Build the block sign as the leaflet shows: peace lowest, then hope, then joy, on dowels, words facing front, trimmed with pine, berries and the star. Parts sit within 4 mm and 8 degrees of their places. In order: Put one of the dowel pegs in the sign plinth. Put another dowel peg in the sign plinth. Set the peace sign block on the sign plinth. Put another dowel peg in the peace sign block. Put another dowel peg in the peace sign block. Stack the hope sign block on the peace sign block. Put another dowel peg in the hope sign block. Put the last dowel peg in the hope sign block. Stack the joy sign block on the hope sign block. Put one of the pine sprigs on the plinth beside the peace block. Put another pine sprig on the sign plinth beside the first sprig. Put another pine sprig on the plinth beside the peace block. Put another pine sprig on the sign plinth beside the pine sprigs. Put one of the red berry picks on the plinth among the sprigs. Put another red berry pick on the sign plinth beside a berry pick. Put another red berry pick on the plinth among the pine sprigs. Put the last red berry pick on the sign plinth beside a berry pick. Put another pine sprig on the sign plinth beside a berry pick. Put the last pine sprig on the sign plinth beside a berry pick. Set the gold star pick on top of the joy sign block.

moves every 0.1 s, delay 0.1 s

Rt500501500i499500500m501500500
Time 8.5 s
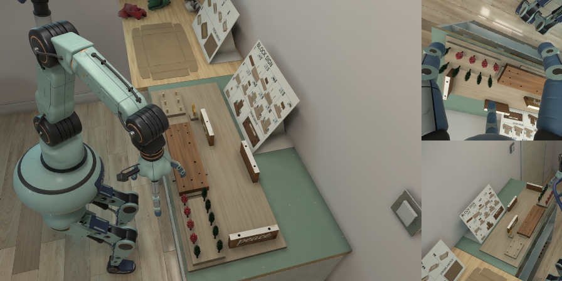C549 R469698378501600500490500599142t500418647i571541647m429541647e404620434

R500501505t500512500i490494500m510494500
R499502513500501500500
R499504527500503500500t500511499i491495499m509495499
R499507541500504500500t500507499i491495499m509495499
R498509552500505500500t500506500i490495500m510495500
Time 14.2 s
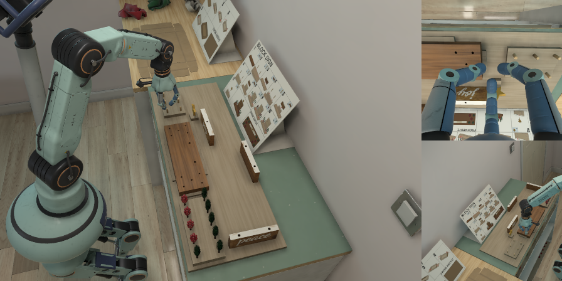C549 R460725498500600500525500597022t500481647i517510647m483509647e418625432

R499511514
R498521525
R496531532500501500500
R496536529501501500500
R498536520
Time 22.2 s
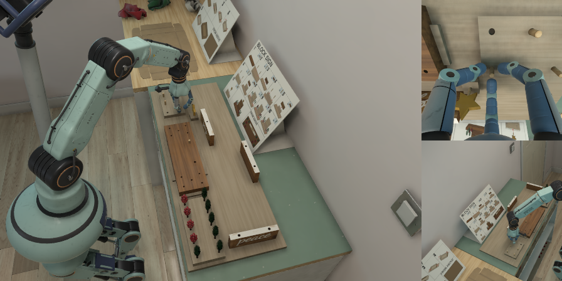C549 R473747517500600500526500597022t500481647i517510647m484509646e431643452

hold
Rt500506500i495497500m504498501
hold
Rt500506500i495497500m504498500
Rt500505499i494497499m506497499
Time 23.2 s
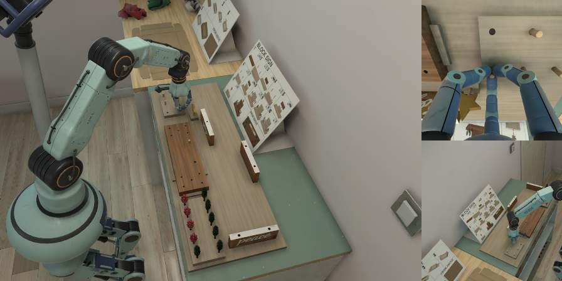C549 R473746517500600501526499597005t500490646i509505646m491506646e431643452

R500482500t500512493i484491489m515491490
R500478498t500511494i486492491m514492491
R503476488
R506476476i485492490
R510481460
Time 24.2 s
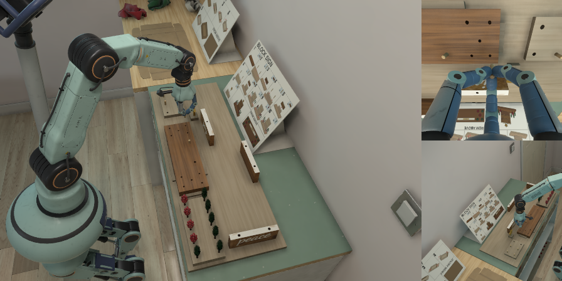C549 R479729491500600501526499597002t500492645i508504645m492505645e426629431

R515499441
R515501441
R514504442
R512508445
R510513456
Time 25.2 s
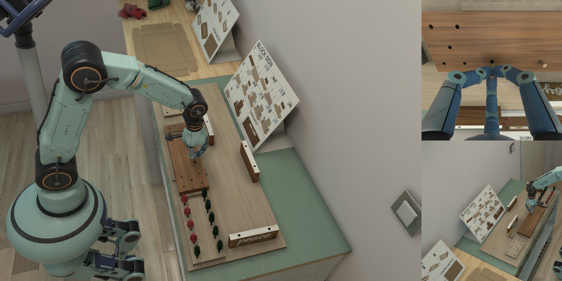C549 R492737441500600501526499597002t500492645i508504645m492505645e426624415

hold
R500500501
hold
hold
R501502500
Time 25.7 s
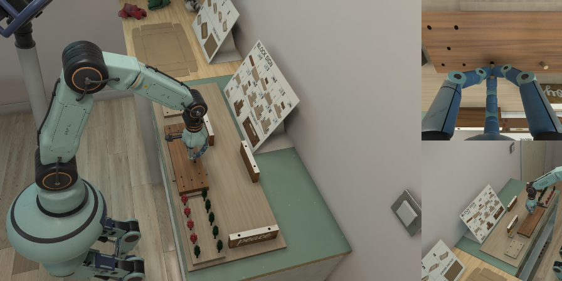C549 R492738441500600500526500597002t500492645i508504645m492505645e426625416

R501504500
R500506500
R499506500
R500505500
R500505500
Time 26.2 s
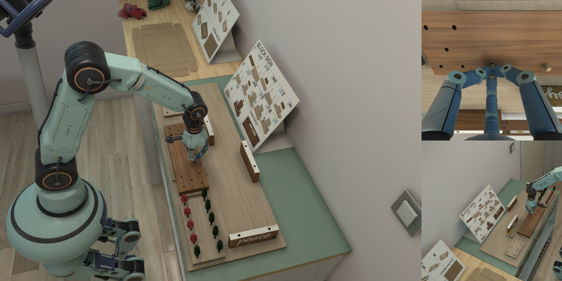C549 R492740441500600500526500597002t500492645i508504645m492505645e427625416

R500504500i485493491m514493492
hold
hold
hold
R500504500
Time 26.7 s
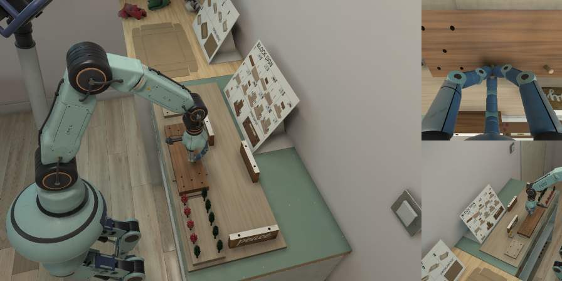C549 R492742441500600500526500597002t500492645i508505646m491505646e428626416

R500508500
R500509500t500510495i486493492m513493492
R500507500t500508496i490494494m510495494
Rt500503499i496498498m504498498
R500500500t500499500i501501500m499501500
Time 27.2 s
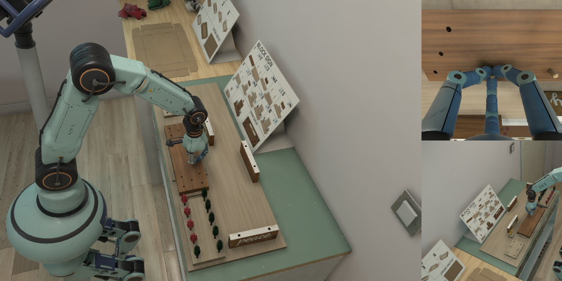C549 R492745441500600500526500597003t500492645i508505646m491505646e430627417

Rt500497500i502502500m497502500
R500500500t500495500i504502500m496502500
Rt500489500i508505500m492505500
Rm493504501
Rt500494501i505503501
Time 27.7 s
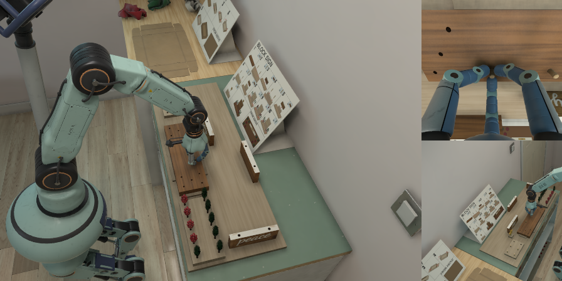C549 R492745441500600500526500597013t500486646i512507646m487508646e430627417

R500498500t500493501i506504501m494503501
R500492500t500486500i512507500m488507500
R501484498t500487500
R505478492i509505500
R512476484500499500500m496502500
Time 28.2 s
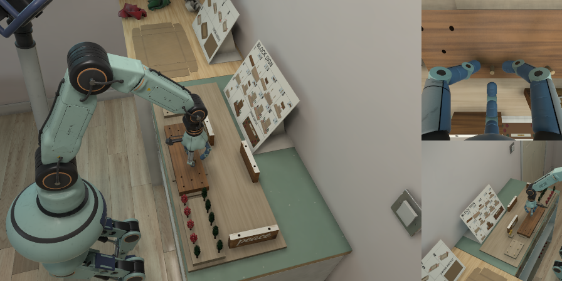C549 R492741441501600500526499597044t500469646i525515646m474515646e428626416

R521478471501497500500
R528484460502494501500
R532490454503491501500
R534494452504489500500
R533496452505488500500
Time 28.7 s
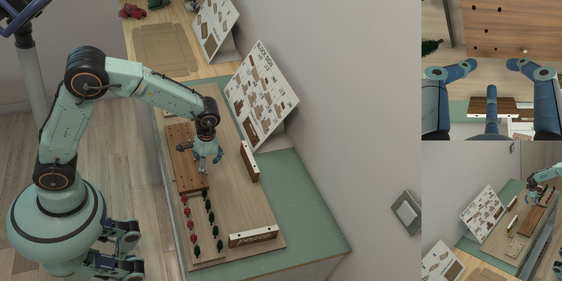C549 R504731424500600504517496598052t500466647i529517647m471517646e430626410

R532497452505488500500
R531499451504489500500
R531500451504489500500
R531500450505488499500
R530501451505488499500
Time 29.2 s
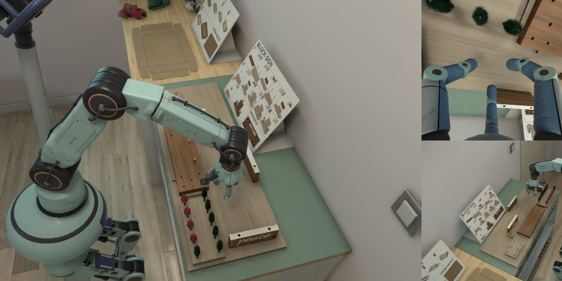C549 R521730398497599513495487599052t500466647i529517647m471517646e444635400

R530502452505490499500
R530503454504492499500
R526505461502495499500
R521506469501497499500
R514507480
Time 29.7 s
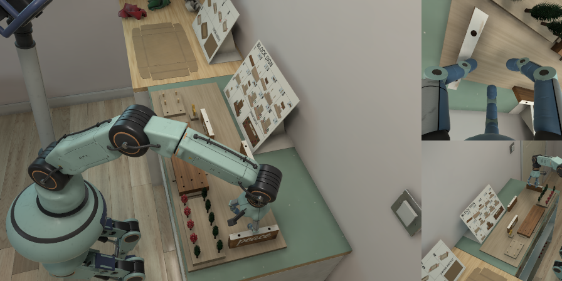C549 R537731374495598520478479595052t500466647i529517647m471517646e459652386

R508508489
R503505496
hold
R500500500
hold
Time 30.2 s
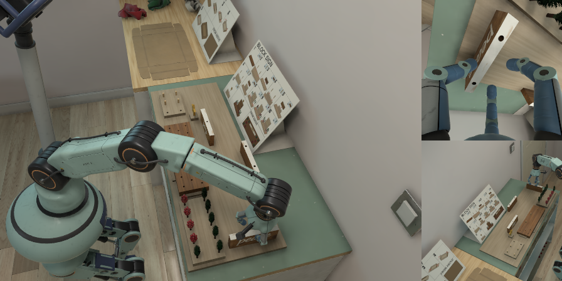C549 R541734368496598520477479595052t500466647i529517647m471517646e463659382

R500502500
R500511500
R500519501
R500521501
R499519501500499499500t500505500i496497500m504498500
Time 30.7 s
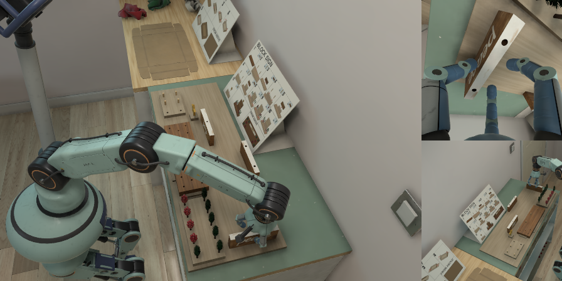C549 R541739368496598520477479595052t500466647i529517647m471517646e463660382

R499511500
R499503500500500500500t500505500i496497500m504498500
Rt500505500i496498500m504498500
Rt500505500i496498500m504498500
Rt500505500i496498500m504498500
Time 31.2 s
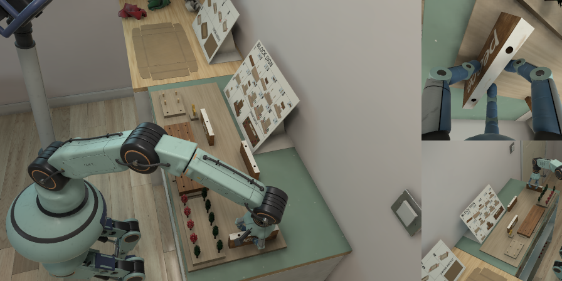C549 R541743368496598520477479595040t500473647i525514647m476514646e464661382

Rt500505500i496498500m504498500
Rt500505500i496498500m504498500
Rt500505500i496498500m504497500
Rt500499500i495497500m504497500
Rm504497500
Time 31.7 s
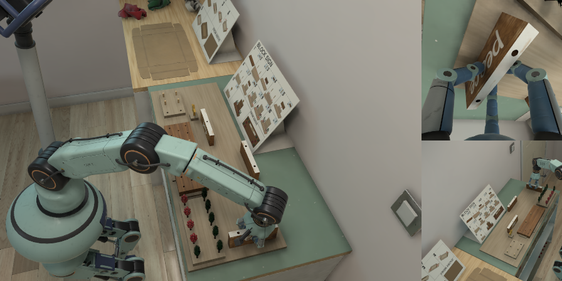C549 R541743368496598520477479595030t500478647i520512647m480512647e464661382

Rt500499499i495496499m505496499
Ri495496500m505497500
Ri495497500m505497500
Ri495497500m504497500
Ri494496499m505496499
